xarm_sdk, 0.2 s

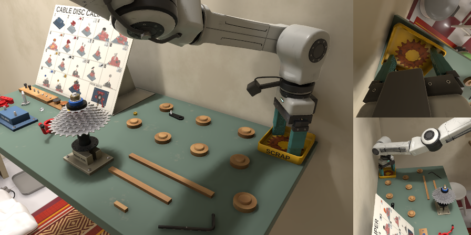R 934 -87 16, 0 0 -100, -68 -74 0, 85. Base. Camera 363 -317 395, 60 63 -48, 71 -70 -2
arm.set_servo_cartesian([933.8, -87.5, 15.9, 180.0, 0.1, -42.6])
arm.set_gripper_position(772)
base.move(0.0, 0.0, 0.0)

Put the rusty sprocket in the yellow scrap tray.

arm.set_servo_cartesian([933.9, -87.4, 45.8, 180.0, 0.1, -42.6])
arm.set_gripper_position(850)
base.move(0.1, 0.0, 0.0)
